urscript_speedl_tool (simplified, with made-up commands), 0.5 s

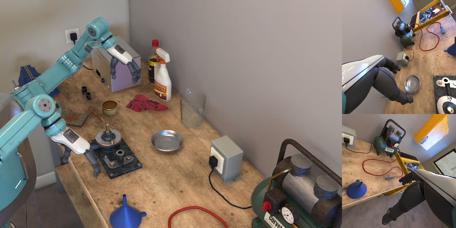R -254 907 939, 0 100 0, 91 0 -42, 96, tips 15 -12 123, 21 106 124, 4 106 125. L -165 904 1441, 4 100 -4, -94 5 34, 77, tips 15 0 124, 21 -92 126, 4 -93 125. Camera 1269, 1 60 80, 100 -2 0

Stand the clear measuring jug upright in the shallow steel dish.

right: speedl(in_tool([0.000, 0.000, 0.000, 0.00, 0.00, 0.00]), a=5)
right: rq_move(0)
right: set_thumb([0.000, 0.000, 0.000])
right: set_index([0.000, 0.000, 0.000])
right: set_middle([0.000, 0.000, 0.000])
left: speedl(in_tool([-0.176, -0.115, 0.087, 0.26, 0.06, -0.39]), a=5)
left: rq_move(143)
left: set_thumb([0.000, -0.022, 0.000])
left: set_index([0.000, 0.023, 0.000])
left: set_middle([0.000, 0.019, 0.000])
